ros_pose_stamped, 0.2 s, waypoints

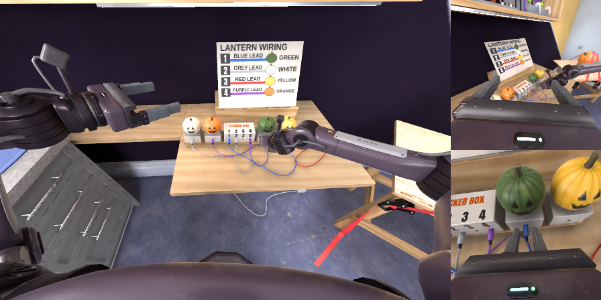R 636 -175 51, 72 2 -70, 3 -100 0, 26. L 451 169 378, 71 -67 -19, -69 -72 -3, 110. Base. Camera 132 4 567, 65 3 -76, 4 -100 0
right_pose: {position: {x: 0.6364, y: -0.1751, z: 0.0505}, orientation: {x: -0.921, y: -0.012, z: -0.388, w: 0.006}}
right_gripper: {position: 0.0255}
left_pose: {position: {x: 0.4513, y: 0.1688, z: 0.3781}, orientation: {x: 0.713, y: -0.296, z: 0.595, w: 0.225}}
left_gripper: {position: 0.1100}
base: {forward: 0.0000, left: 0.0000, turn_left: 0.000}

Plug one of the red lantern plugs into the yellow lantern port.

right_pose: {position: {x: 0.6365, y: -0.1756, z: 0.0505}, orientation: {x: -0.922, y: -0.012, z: -0.388, w: 0.005}}
left_pose: {position: {x: 0.4516, y: 0.1688, z: 0.3779}, orientation: {x: 0.713, y: -0.296, z: 0.595, w: 0.225}}
